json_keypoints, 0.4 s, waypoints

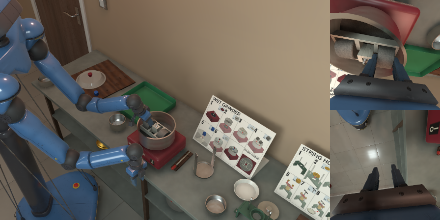R 568 -268 917, 0 0 -100, 73 68 0, 36. L 623 77 978, 28 26 -92, -68 73 0, 45. Base. Camera 656 -1190 2278, 4 72 -69, 100 -5 0
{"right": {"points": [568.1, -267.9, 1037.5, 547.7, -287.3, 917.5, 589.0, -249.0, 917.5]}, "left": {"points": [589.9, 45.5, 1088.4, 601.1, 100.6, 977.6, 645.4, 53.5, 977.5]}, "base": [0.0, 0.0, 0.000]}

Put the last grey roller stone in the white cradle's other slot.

{"right": {"points": [567.5, -267.8, 1037.8, 547.1, -287.2, 917.8, 588.5, -249.0, 917.8]}, "left": {"points": [588.9, 45.3, 1074.7, 603.9, 96.9, 964.0, 641.3, 57.1, 964.0]}}
